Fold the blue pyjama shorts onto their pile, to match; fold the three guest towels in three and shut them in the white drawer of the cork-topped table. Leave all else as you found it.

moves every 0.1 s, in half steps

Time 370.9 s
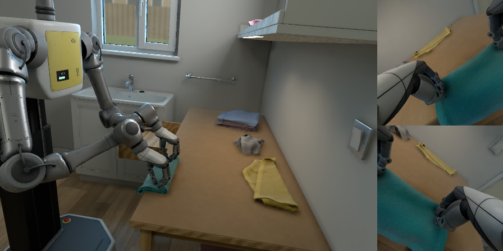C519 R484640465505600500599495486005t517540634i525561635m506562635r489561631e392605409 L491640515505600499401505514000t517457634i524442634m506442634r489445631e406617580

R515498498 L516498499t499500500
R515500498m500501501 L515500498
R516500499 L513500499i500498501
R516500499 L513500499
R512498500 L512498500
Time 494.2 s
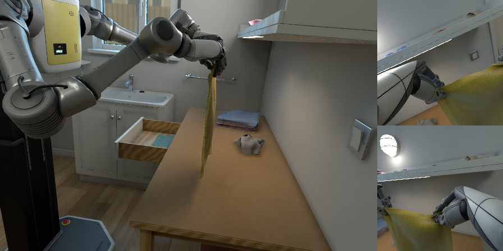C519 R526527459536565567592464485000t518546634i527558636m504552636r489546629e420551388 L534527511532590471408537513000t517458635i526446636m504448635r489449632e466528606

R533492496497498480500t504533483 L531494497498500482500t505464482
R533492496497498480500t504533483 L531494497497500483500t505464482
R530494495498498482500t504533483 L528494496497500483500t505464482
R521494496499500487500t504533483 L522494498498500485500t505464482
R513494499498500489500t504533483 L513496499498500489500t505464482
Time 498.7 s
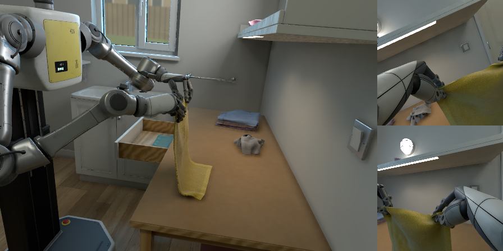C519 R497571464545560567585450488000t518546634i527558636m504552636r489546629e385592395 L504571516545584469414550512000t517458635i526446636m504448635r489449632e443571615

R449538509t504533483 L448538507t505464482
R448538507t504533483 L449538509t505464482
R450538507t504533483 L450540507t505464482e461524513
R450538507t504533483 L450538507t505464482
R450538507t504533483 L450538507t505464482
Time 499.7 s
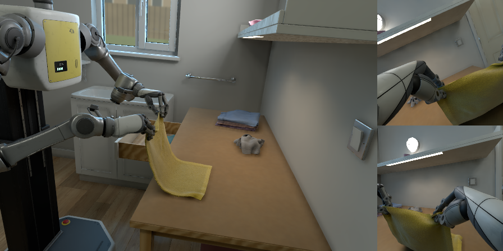C519 R472591467545560567586450488000t518546634i527558636m504552636r489546629e352599402 L479590519545584469414550512000t517458635i526446636m504448635r489449632e420584621

R449536509t504533483 L448538507t505464482
R448536507t504533483 L448538507t505464482
R448538507t504533483 L448536507t505464482e455508514
R449538506t504533483 L450538507t505464482
R450538507t504533483 L450538507t505464482
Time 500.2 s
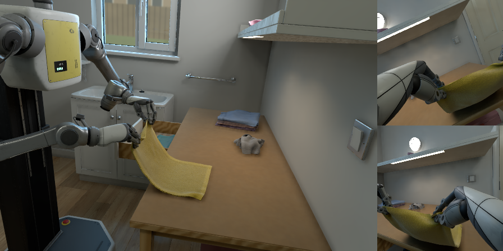C519 R459600469545560567586450488000t518546634i527558636m504552636r489546629e336598407 L466600521545584469414550512000t517458635i526446636m504448635r489449632e407588624

R449536509t504533483 L448538507t505464482
R449534509t504533483 L449534509t505464482
R457528506t504533483 L458528505t505464482e465500512
R469522503t504533483 L470522505t505464482e479498508
R484512501t504533483 L485512502t505464482e489500505
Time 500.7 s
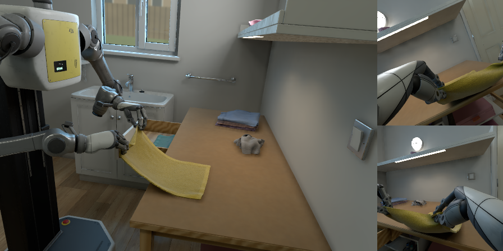C519 R449608470545560567586450488000t518546634i527558636m504552636r489546629e324594411 L456608523545584470414550512000t517458635i526446636m504448635r489449632e396589627

Rt504533483 Lt505464482
Rt504533483 Lt505464482
Rt504533483 Lt505464482
Rt504533483 Lt505464482
Rt504533483 Lt505464482
Rt504533483 Lt505464482
Rt504533483 L497500499t505464482
Rt504533483 Lt505464482
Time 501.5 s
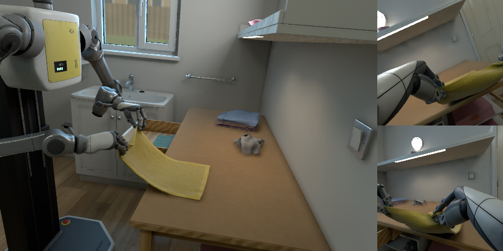C519 R449608470544560567586450488000t518546634i527558636m504552636r489546629e323594411 L456608523545584469414550512000t517458635i526446636m504448635r489449632e395589627

Rt504533483 Lt505464482
Rt504533483 Lt505464482
Rt504533483 Lt505464482
Rt504533483 Lt505464482
R502498499499500503500t504533483 L502498499501500502500t505464482
R507498500500500507500t504533483 L509498499501500506500t505464482
R515498498501500513500t504533483 L520496497501500513500t505464482
R523500495503500520500t504533483 L528498496503500520500t505464482
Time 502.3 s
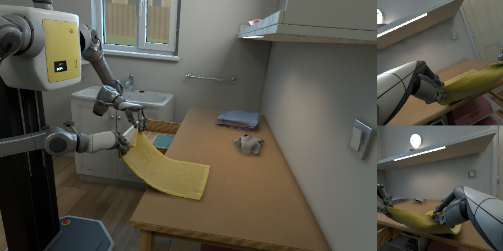C519 R450608470541562567588454488000t518546634i527558636m504552636r489546629e326595409 L457608522541586470412546512000t517458635i526446636m504448635r489449632e398589626

R527500495503500524500t504533483 L535498495503500524500t505464482
R530498495503500527500t504533483e560502465 L535498492504500526500t505464482
R528498496503500527500t504533483e564500462 L535498492504500526500t505464482
R527500495502500525500t504533483e563500465 L533498493504500526500t505464482
R526502496503500524500t504533483 L535498495503500524500t505464483
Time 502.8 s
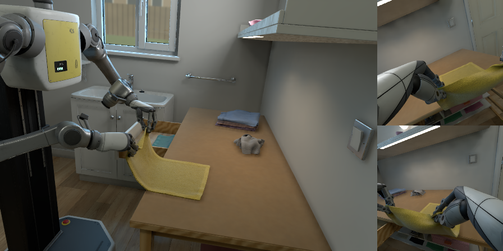C519 R457609469527567569596475487000t518546634i527558636m504552636r489546629e341596401 L466609521520594473404524513000t517458635i526446636m504448635r489449632e412588622

R527500497503500524500t504533483 L536500497503500524500t505464483e564478488
R527502497502500525500t504533483 L536502497505500523500t505464482e562476490
R526502496502500522500t504533483 L536502497504500521500t505464482e554478488
R526506496502500518500t504533483 L535504495503500517500t505464482e542482488
R524508497502500515500t504533483 L533508496502500515500t505464482e536484489
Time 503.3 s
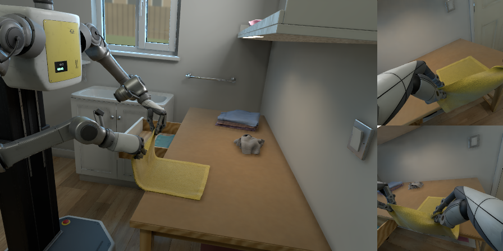C519 R464610468513569571599495487000t518546634i527558636m504552636r489546629e355595395 L475610520501597476401505514000t517458635i526446636m504448635r489449632e426583619

R524512497501500513500t504533483 L533510496501500513500t505464482e533486489
R524516497501500513500t504533483 L533514496501500513500t505464482e531488490
R524518497501500513500t504533483 L535516495501500513500t505464482e530488488
R524520497501500513500t504533483 L533520496503500512500t505464482e528488487
R521520496501500513500t504533483 L531520497503500512500t505464482
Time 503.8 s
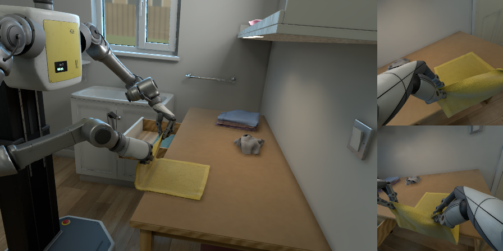C519 R470615467504569572599507487000t518546634i527558636m504552636r489546629e365593393 L483615518489597477401492514000t517458635i526446636m504448635r489449632e434579616

R520520497500500514500t504533483 L529520498501500513500t505464483
R520520497501500516500t504533483 L527522497501498513500t505464483
R520522497502500515500t504533483 L527524497502498515500t505464482
R517524497502500515500t504533483 L524526497502500515500t505464482
R517526497501500516500t504533483 L524528497502500515500t505464482
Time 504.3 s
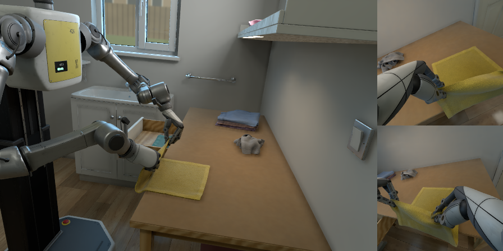C519 R475621467495568574597521487000t518546634i527558636m504552636r489546629e374592391 L490621517476595479403479514000t517458635i526446636m504448635r489449632e439577612

R515526498501500516500t504533483 L522528498502500515500t505464482
R513528499500500514500t504533483 L520530497502500515500t505464482
R511528498501500513500t504533483 L518530498501500513500t505464482
R511528498500502512500t504533483 L513532499502500511500t505465482
R511528498502502511500t504533483 L514532500501500509500t505465482
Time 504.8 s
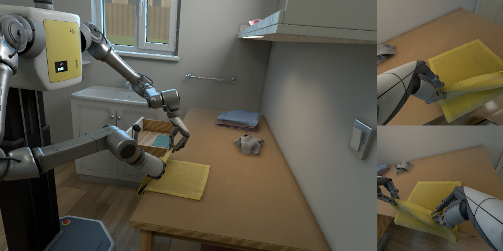C519 R479628466486566574593534487000t518546634i527558636m504552636r489546629e381591392 L495629517464591481407466513000t517458635i526446636m504448635r489449632e443577607

R509530499502500511500t504533483 L512534500501500509500t505465482
R509528499501500509500t504533483 L512530500501500509500t505465483
R506522499500500507500t504533483 L507524500503500508500t505465483
R502514499499500506500t504533483 L503514501t505465483
Rt504533483 L500506500t505465483
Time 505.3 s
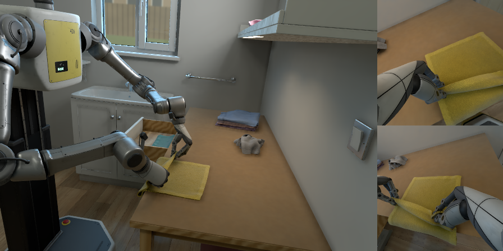C519 R481635466482564575591541488000t518546634i527557636m504552636r489546629e385591393 L497636516457589482410459513000t517458635i526446636m504448635r489449632e445578604

R498500501t504533483 Lt505465483
R498498501t504533483 Lt505465483
Rt504533483 Lt505465483
Rt504533483 Lt505465483
Rt504533483 Lt505465483
R500492500501500497500t504533483 L498490501499500498500t505465483
R503478501499500491500t504533483 L498474501499500491500t505465483
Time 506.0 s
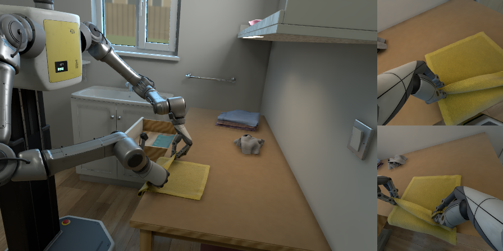C519 R481635466482564575591540488000t518546634i527557636m504552636r489546629e385591393 L498636516458589482409460513000t517458635i526446636m504448635r489449632e445578604

R509462499498500482500t504533483 L501454502498498482500t505465483e499490517
R513444499497500473500t504533483 L503434501496498474500t505465483
R520434497497500469500t504533483 L506422501495500470500t505465483
R522428498496500467500t504533483 L509418499494500468500t505465483
R524430497496500467500t504533483 L512418500496500467500t505465483
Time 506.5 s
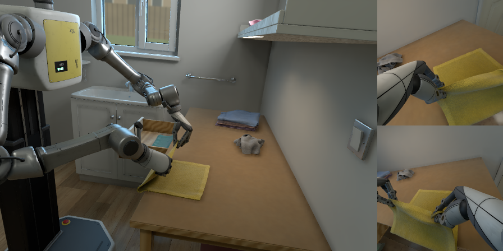C519 R486621465496568573597519487000t518546634i527558636m504552636r489546629e383591392 L500620516479595478403481513000t517458635i526446636m504448635r489449632e443576609

R527430497496502467500t504533483 L513420499496500467500t505465483
R528432496497502469500t504533483 L515422498495500470500t505465483
R531432497498500475500t504533483 L520424497495500477500t505465483e513482506
R535432495499500479500t504533483 L524426497497500480500t505465483e523474502
R539430494498500482500t504533483 L530426495498500482500t505465483
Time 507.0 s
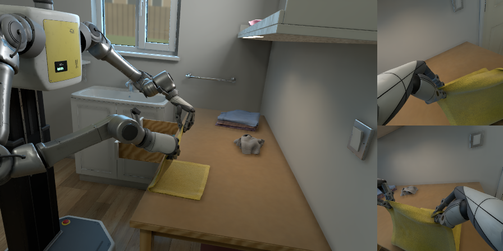C519 R495604464514569571599495486000t518546634i527558636m504552636r489546629e385591393 L506601515502597475401505513000t517458635i526446636m504448635r489449632e445572612

R539432494497500483500t504533483 L533428496498500485500t505465483
R542430495497500483500t504533483 L536428497498500485500t505465483
R542430495499500484500t504533483 L536428497497500483500t505465483
R543432494499500484500t504533483 L537428496498500482500t505465483
R545432493498500482500t504533483 L540430496498500482500t505465483
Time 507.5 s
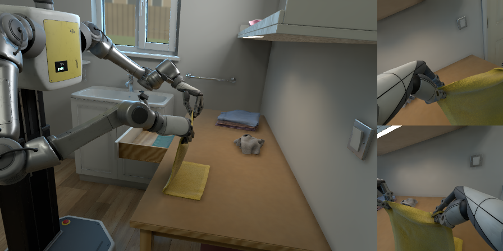C519 R506587462523568570597481487000t518546634i527558636m504552636r489546629e395587392 L516583514515595473403519513000t517458635i526446636m504448635r489449632e451566610

R546432495498500482500t504533483 L542432495497500483500t505465483e528470492
R546434495498502482500t504533483 L542434495497500483500t505465483
R546436495497502483500t504533483 L542432495497500483500t505465483
R545434493497500483500t504533483 L542432495498500482500t505465483
R545432493499500484500t504533483 L540432496498500482500t505465483
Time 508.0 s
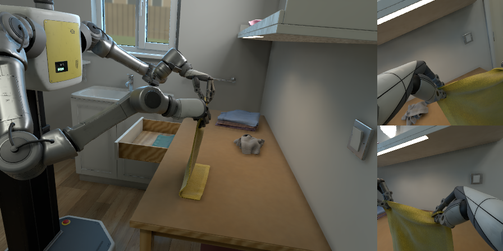C519 R519570460533566568593466487000t518546634i527558636m504552636r489546629e406582392 L528566513529591472407533513000t517458635i526446636m504448635r489449632e458559608

R545430493499500484500t504533483 L539432494498500485500t505465483
R545430496499500484500t504533483 L541430493498500485500t505465483e525468487
R546432495498500485500t504533483 L543432494497500483500t505465483e524468485
R548436494498502485500t504533483 L545436496497500483500t505465483
R551440491497502483500t504533483 L547442496497500483500t505465483
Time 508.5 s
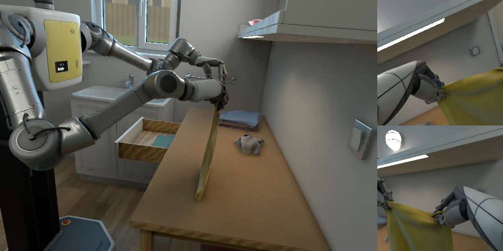C519 R532553458541562567588454488000t518546634i527558636m504552636r489546629e417574393 L540549511541586470412546512000t517458635i526446636m504448635r489449632e463552604

R554450492498500482500t504533483 L552452493497500483500t505465483
R554462492499500484500t504533483 L552462493498500485500t505465483
R545476493499502487500t504533483 L545476493499500487500t505465483
R530484495498502489500t504533483 L531486497498498489500t505465483
R512492500t504533483 Lt505465483
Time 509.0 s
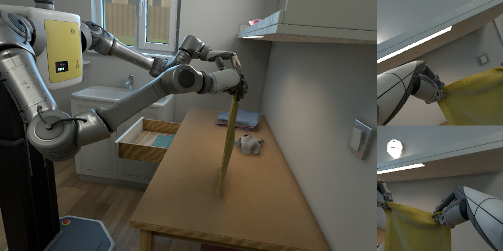C519 R545545456549557566582444489000t518546634i527558636m504552636r489546629e426569396 L553541509550581469418556511000t517458635i526446636m504448635r489449632e467550600

Rt504533483 L498496501500500496500t505465483
R496498500t504533483 Lt505465483
Rt504533483 Lt505465483
Rt504533483 Lt505465483
Rt504533483 Lt505465483
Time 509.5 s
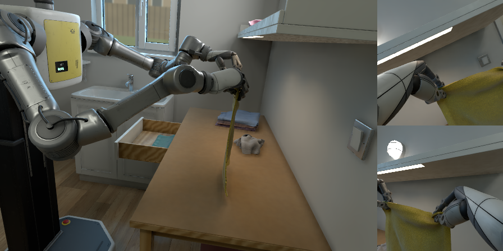C519 R546545456549557566581443488000t518546634i527558636m504552636r489546629e426569396 L553540509552580469419557511000t517458635i526446636m504448635r489449632e466550599

Rt504533483 L498498501t505465483
R497498502t504533483 L497498502t505465483
R488504503t504533483 L488504503t505465483
R479512504t504533483 L476512503499500503500t505465483
R465522505t504533483e477518493 L464522503t505465483e489514512
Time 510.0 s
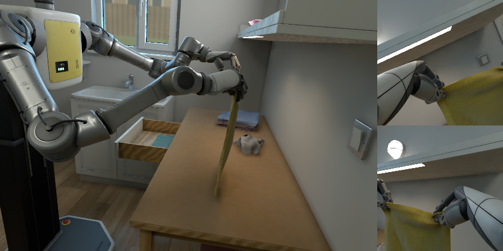C519 R544546457549557566581443488000t518546634i527558636m504552636r489546629e424570396 L551542509551580469418557511000t517458635i526446636m504448635r489449632e465551600

R458530508501500502500t504533483e470524493 L455528504t505465483e485518517
R453534508t504533483e467528497 L450534507501500502500t505465483
R453534508499498503500t504533483e465530501 L450534507t505465483
R455534507499498503500t504533483e465528501 L450536507500500504500t505465483
R453534508t504533483e463528502 L449536506t505465483
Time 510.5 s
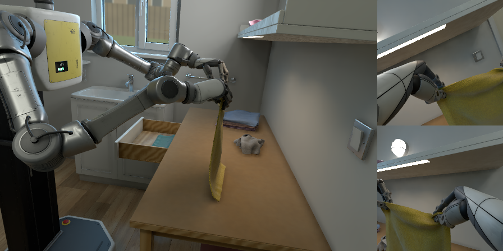C519 R533555458548558566582444489000t518546634i527558636m504552636r489546629e415578395 L540550511550581469417555511000t517458635i526446636m504448635r489449632e460557605

R453534508501500502500t504533483e463528502 L449534506t505465483
R453534508502500503500t504533483 L451534505501500502500t505465483
R455534507t504533483 L452534506502500503500t505465483
R455534507499498503500t504533483 L452534506500500504500t505465483
R455534507t504533483 L450534507t505465483
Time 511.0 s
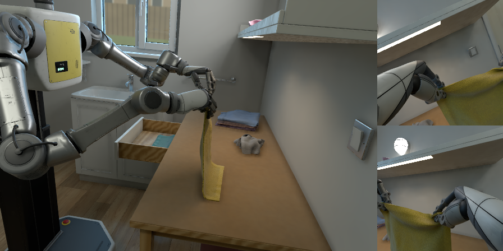C519 R522564460547558566584446488000t518546634i527558636m504552636r489546629e404586396 L528560512548582469416553511000t517458635i526446636m504448635r489449632e453565608

R453534508t504533483 L449536506t505465483
R453534508501500502500t504533483 L451534505501500502500t505465483
R454534505t504533483 L452534506t505465483
R454534505t504533483 L452536506t505465483e471520514
R455534507t504533483 L450538507501502502500t505465483e467520516
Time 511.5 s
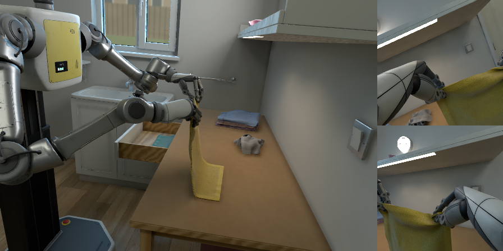C519 R510573461546559566584447488000t518546634i527558636m504552636r489546629e392592398 L515569514547583469415552511000t517458635i526446636m504448635r489449632e445572611

R455534507499500503500t504533483 L450536507t505465483e468522513
R453536508t504533483 L450536507499500503500t505465483e466526510
R453534508t504533483 L452534506t505465483
R455534507t504533483 L452534506t505465483
R454532505501498502500t504533483 L449534506501500502500t505465483
